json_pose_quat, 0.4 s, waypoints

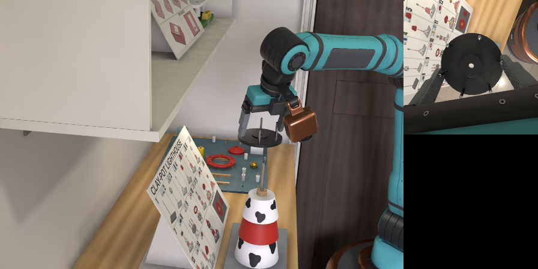R 352 586 1121, 28 -20 -94, -58 -82 0, 96. Camera -151 1630 1557, 51 -78 -37, -83 -56 3
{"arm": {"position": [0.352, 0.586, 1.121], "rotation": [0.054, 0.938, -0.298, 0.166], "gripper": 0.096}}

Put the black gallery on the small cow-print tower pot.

{"arm": {"position": [0.317, 0.624, 1.103], "rotation": [0.054, 0.939, -0.298, 0.165], "gripper": 0.086}}
